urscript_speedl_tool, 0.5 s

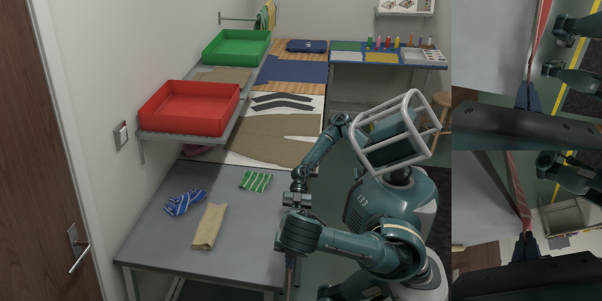R 234 1046 1211, -19 58 -79, 97 -1 -24, 2. L 188 1046 1009, -3 100 6, 96 5 -27, 2. Base. Camera 1095, -1 51 86, 100 3 0

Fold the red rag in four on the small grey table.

speedl(in_tool([0.017, -0.096, 0.014, -0.01, 0.00, -0.01]), a=5) # right
rq_move(255) # right
speedl(in_tool([-0.003, -0.084, 0.028, -0.02, 0.00, 0.01]), a=5) # left
rq_move(255) # left
set_base([0.000, 0.000, 0.000])
